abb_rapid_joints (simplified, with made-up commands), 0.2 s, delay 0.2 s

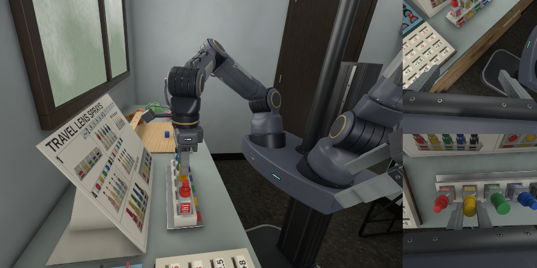R joints -14 62 36 66 -48 79 65, 526 64 124, 0 0 -100, -18 -98 0, 23. L joints 49 -3 8 106 21 74 -112, 337 352 234, 27 -52 -81, -89 -46 0, 110. Torso joints 528. Base. Camera 678 508 410, -38 -85 -37, -92 39 6
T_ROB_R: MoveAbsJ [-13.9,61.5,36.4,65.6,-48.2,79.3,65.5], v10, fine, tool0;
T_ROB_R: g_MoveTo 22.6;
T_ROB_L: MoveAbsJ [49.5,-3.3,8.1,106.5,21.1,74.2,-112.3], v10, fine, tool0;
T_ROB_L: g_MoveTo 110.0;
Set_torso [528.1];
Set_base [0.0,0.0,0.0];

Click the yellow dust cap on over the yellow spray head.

T_ROB_R: MoveAbsJ [-13.9,61.7,36.3,65.8,-48.3,78.9,65.6], v10, fine, tool0;
T_ROB_R: g_MoveTo 35.6;
T_ROB_L: MoveAbsJ [49.5,-3.3,8.1,106.5,21.1,74.2,-112.4], v10, fine, tool0;
Set_base [0.1,-0.1,0.0];
